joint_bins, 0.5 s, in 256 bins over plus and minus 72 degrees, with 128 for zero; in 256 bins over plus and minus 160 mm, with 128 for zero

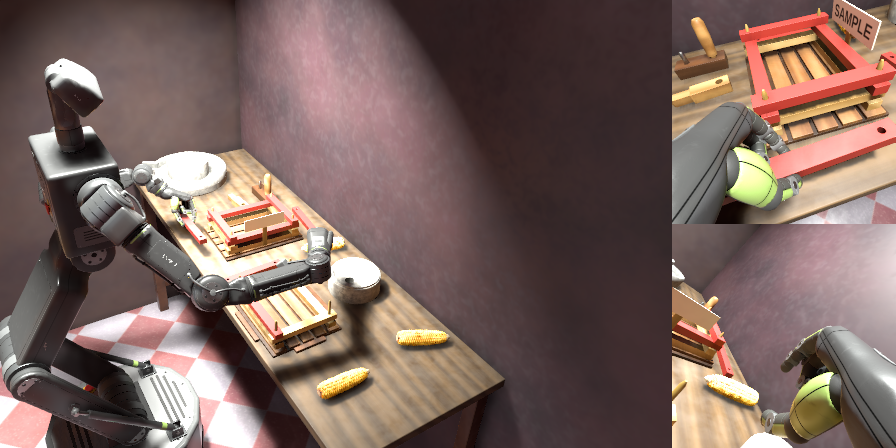R joints 37 37 -16 59 116 -65 -87, 606 -270 180, 42 54 -73, 33 65 68, 30, tips 15 16 124, 15 78 126, 6 43 74, -10 41 66, -22 39 60. L joints -17 37 0 124 46 -56 29, 368 217 73, 1 -49 -87, -100 -2 0, 11, tips 15 -29 124, 15 -65 126, 6 -44 68, -9 -40 59, -21 -39 54. Torso joints 446. Base. Camera -164 -1486 1175, 48 70 -53, 84 -54 5

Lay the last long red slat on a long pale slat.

128 128 128 128 128 128 128 80 128 128 128 128 128 128 128 128 128 128 128 128 128 128 128 160 109 104 140 102 93 152 0 128 128 128 128 128 128 128 128 125 127 127 127 128 127 127 128 128 128 128
